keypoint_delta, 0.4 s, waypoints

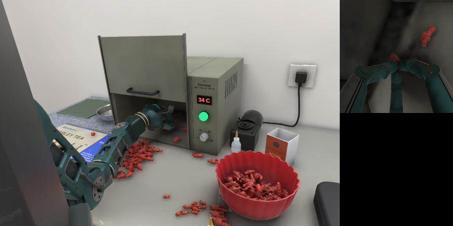R -28 403 853, 54 49 69, -30 87 -39, 3, tips 0 -6 152, 10 6 153, -9 5 153. Camera 441, -3 40 92, 100 7 0

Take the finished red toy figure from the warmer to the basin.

R516473330468484526475477530t500502499i495498498m505498498
